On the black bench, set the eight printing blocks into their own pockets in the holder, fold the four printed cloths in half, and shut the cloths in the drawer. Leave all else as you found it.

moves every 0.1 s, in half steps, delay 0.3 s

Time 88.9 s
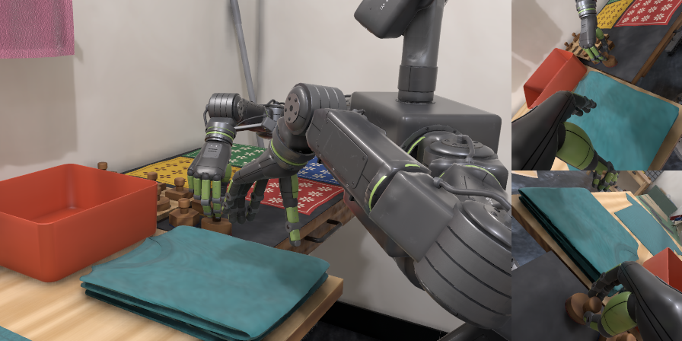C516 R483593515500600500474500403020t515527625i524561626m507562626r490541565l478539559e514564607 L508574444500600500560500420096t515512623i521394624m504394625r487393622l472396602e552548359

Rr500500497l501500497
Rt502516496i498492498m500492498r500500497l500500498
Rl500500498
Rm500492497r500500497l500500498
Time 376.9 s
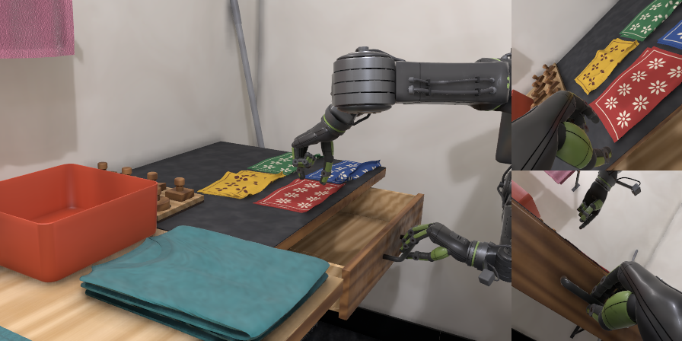C516 R594628548429555544452416527003t516539624i520556626m505557626r488559621l472552609e676600585 L535584550500600500577500437026t515481625i515425626m507456575r490460566l479461560e544520459

R524498485494498497500t506538478m500488494r500495498l503500500
R524498483
R524498483
R524496485
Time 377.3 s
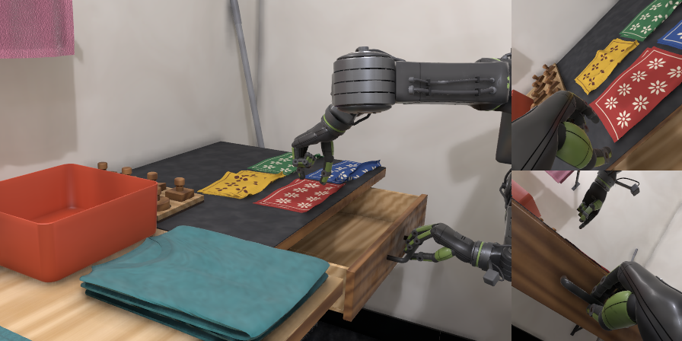C516 R596628547429556544452417528003t516539624i520556626m505558626r488560621l472552609e677601584 L535584550500600500577500437026t515481625i515425626m507456575r490460566l479461560e544520459

R522496485
R522496485496498500500
R524496485
R524496485e521502492
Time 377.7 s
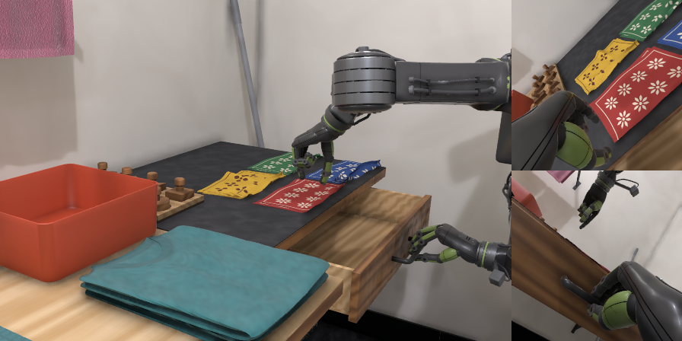C516 R598628545430557543451418528003t516539624i520556626m504557626r487559621l472553609e678601584 L535584550500600500577500437026t515481625i515425626m507456575r490460566l479461560e544520459

R524496485494498499500e523502491
R524496485l501500500e519500492
R522496485e517500492
R522498485e517500492
